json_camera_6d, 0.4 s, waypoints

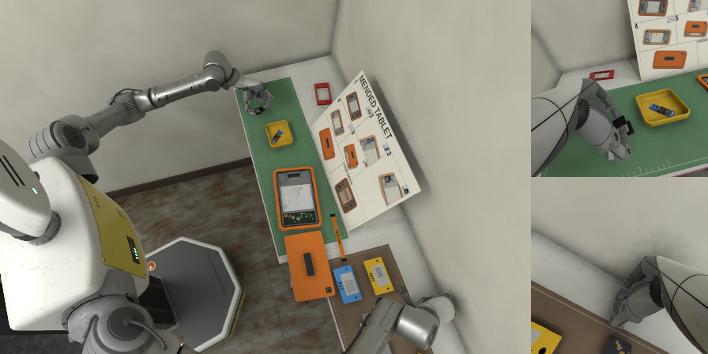R 473 370 981, 6 28 96, 97 -26 1, 0, tips 18 40 122, 19 59 124, 7 47 77, -11 44 68. L -22 -254 1244, 20 73 65, -93 34 -10, 18, tips 16 -27 123, 18 -72 124, 7 -49 67, -11 -47 60. Base. Camera 1075, -6 -42 -91
{"right": {"position": [0.473, 0.370, 0.981], "rotation": [-0.252, -0.924, 0.288, 0.966, -0.260, 0.011], "gripper": 0.000, "thumb": [0.018, 0.040, 0.122], "index": [0.019, 0.059, 0.124], "middle": [0.007, 0.047, 0.077], "ring": [-0.011, 0.044, 0.068]}, "left": {"position": [-0.022, -0.254, 1.244], "rotation": [0.292, 0.586, -0.756, -0.935, 0.342, -0.096], "gripper": 0.018, "thumb": [0.016, -0.027, 0.123], "index": [0.018, -0.072, 0.124], "middle": [0.007, -0.049, 0.067], "ring": [-0.011, -0.047, 0.060]}, "base": [0.000, 0.000, 0.000]}

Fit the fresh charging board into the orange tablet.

{"right": {"position": [0.472, 0.366, 0.975], "rotation": [-0.265, -0.918, 0.296, 0.962, -0.272, 0.017], "gripper": 0.000, "thumb": [0.019, 0.049, 0.119], "index": [0.020, 0.051, 0.120], "middle": [0.007, 0.047, 0.073], "ring": [-0.011, 0.044, 0.064]}, "left": {"position": [-0.023, -0.254, 1.245], "rotation": [0.291, 0.585, -0.757, -0.935, 0.342, -0.096], "gripper": 0.002, "thumb": [0.014, -0.041, 0.119], "index": [0.020, -0.059, 0.118], "middle": [0.007, -0.049, 0.067], "ring": [-0.011, -0.047, 0.060]}, "base": [0.000, 0.000, 0.000]}
